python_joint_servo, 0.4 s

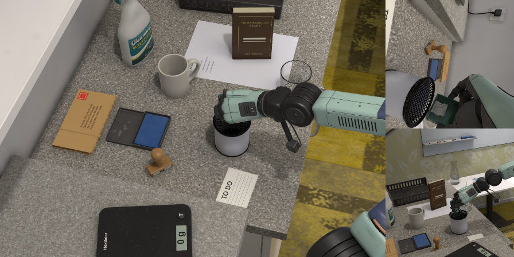R joints -38 -48 -85 126 -47 10 -71, 300 -393 969, 35 -72 -60, 89 45 -1, 32, tips 16 13 124, 15 76 125, 6 45 65, -10 42 57, -22 41 52. Camera 183 578 2203, 13 -58 -80, -99 -15 -5
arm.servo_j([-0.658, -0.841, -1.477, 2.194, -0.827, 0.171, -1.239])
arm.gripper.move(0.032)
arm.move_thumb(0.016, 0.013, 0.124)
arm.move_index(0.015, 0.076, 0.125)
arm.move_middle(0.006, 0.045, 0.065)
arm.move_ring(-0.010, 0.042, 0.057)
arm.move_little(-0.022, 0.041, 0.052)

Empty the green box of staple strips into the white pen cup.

arm.servo_j([-0.612, -0.801, -1.564, 2.311, -0.933, -0.150, -1.328])
arm.gripper.move(0.017)
arm.move_thumb(0.015, 0.021, 0.123)
arm.move_index(0.016, 0.068, 0.125)
arm.move_ring(-0.010, 0.043, 0.057)
arm.move_little(-0.021, 0.041, 0.053)
